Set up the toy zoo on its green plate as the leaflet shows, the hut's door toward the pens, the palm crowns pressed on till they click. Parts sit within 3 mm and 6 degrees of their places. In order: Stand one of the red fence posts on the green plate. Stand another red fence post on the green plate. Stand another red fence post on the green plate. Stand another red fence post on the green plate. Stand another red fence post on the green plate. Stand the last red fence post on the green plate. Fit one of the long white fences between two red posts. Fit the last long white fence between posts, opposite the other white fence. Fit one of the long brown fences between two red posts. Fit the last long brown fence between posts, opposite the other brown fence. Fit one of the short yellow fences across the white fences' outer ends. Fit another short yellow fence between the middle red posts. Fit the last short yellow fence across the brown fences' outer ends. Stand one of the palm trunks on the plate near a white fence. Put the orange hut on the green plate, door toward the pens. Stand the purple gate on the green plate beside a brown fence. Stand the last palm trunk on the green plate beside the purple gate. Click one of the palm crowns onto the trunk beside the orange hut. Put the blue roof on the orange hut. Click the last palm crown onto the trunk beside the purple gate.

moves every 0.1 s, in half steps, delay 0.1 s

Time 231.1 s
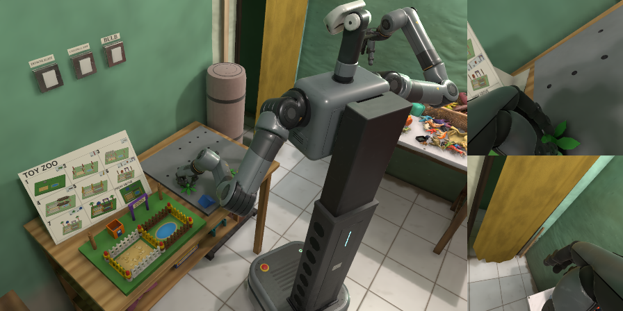C539 R653654619500600500492500600096t517487622i529606623m506607625r482607621e705657543 L457762520500600501592501461008t517467623i524443624m506442624r487460564e507687429

Lr500500497
Lr500500497
hold
L500494500r500499497
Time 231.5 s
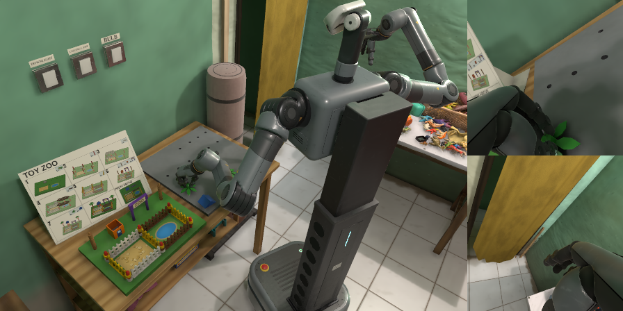C539 R653654619500600500492500600096t517487622i529606623m506607625r482607621e705657543 L457762521500600501592501461008t517467623i524443624m506442624r487460560e507687429

L500482500e492488494
L500460500e487478487
L500436500r500499499e487472483
L500416500e485466479
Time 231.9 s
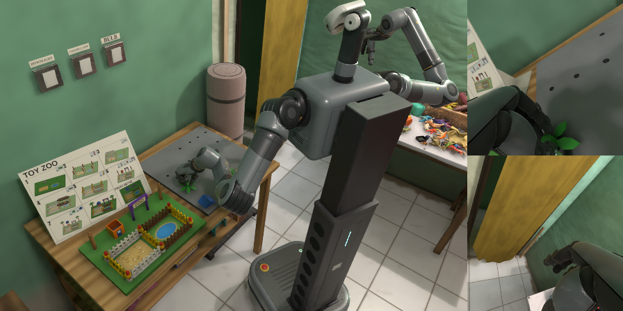C539 R653654619500600500492500600096t517487622i529606623m506607625r482607621e705657543 L457756521500600501592501461008t517467623i524443624m506442624r487459557e505683426

L500404500e483460479
L487410485e487456475
L464428462500498500500e497452470
L444456444500494500500e505454468
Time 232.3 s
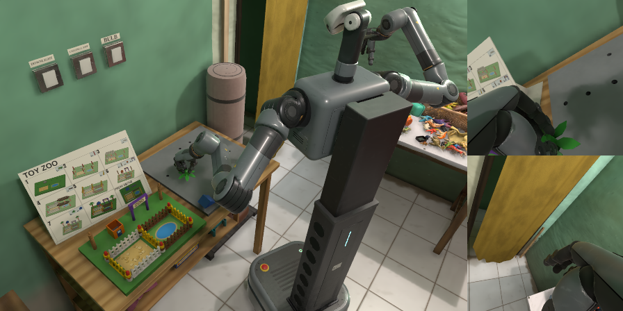C539 R653654619500600500492500600096t517487622i529606623m506607625r482607621e705657543 L455737518500600501592501461008t517467623i524443624m506442624r487458557e503673421

L433482431500494500500
L427498427500494500500
L427500425500494502500
L429500425500494502500e507472482
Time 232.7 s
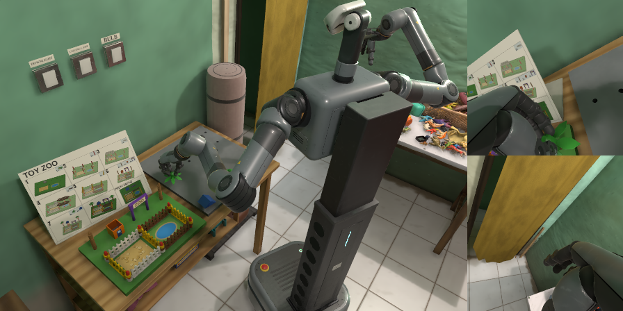C539 R653654619500600500492500600096t517487622i529606623m506607625r482607621e705657543 L438733501499600501594501466008t517467623i524443624m506442624r487458557e506667415

L429500425500494502500
L429500427500494502500
L429500425
L427500425500494502500
